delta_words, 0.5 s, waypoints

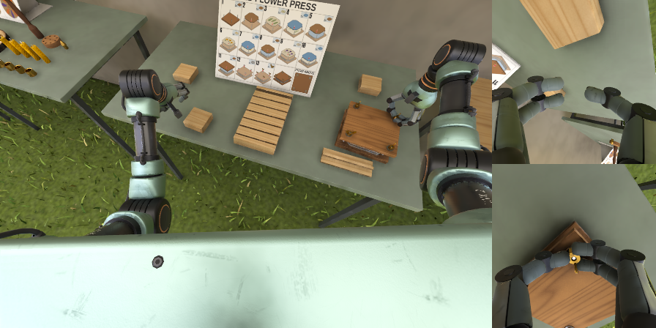R 530 557 458, 1 100 0, 44 -1 -90, 2, tips 0 -13 128, 12 5 129, -12 8 130. L -250 526 511, -1 82 58, -80 34 -49, 24, tips 0 22 129, 12 -20 131, -12 -20 130. Base. Camera 613, 0 89 45, 100 0 0

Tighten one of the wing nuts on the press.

R down 4 cw 14 close 2t500514492i500492496m500485493 L right 0 tipaway 0 open 1t500500500i500500500m500500500 B500500500
